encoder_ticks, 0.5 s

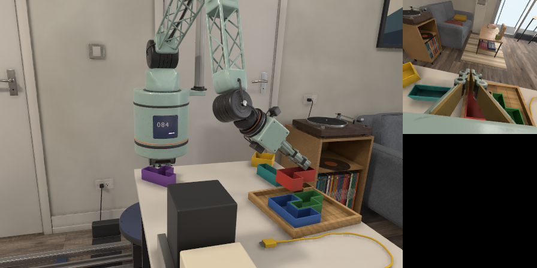R joints -6 58 102 -104 -56 24, 780 352 107, -8 80 -59, 100 9 0, 1. Torso joints 163. Camera 1596 -239 455, -93 27 -26, 27 96 3
1981,2713,3204,870,1408,2324,1,163

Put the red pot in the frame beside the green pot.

1981,2732,3198,879,1413,2309,0,163
